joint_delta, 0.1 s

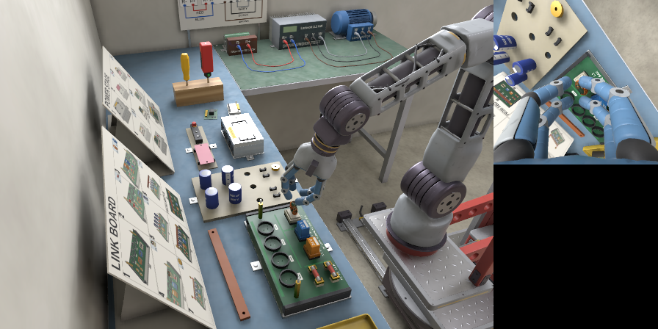R joints -4 -8 120 -12 54 -130, 727 -13 101, 26 -15 -95, -73 62 -30, 10, tips 18 -13 147, 18 13 146, -18 12 146, -18 -12 146. Torso joints 148. Base. Camera 1037 591 715, -23 -75 -62, -96 29 0

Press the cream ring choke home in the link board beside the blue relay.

R464545455433585390503t500499500i500502501m500502501r500498501
